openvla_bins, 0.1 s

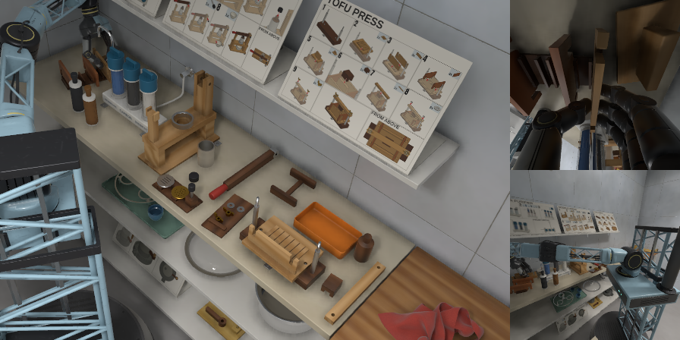R -571 -407 2267, 16 90 42, 84 -34 42, 4, tips 0 -15 175, 30 12 178, 0 12 178, -30 12 178. Camera 1422, 9 -71 -70

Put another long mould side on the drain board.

128 127 127 128 130 126 0 128 128 128 128 128 128 128 128 128 128 128 128
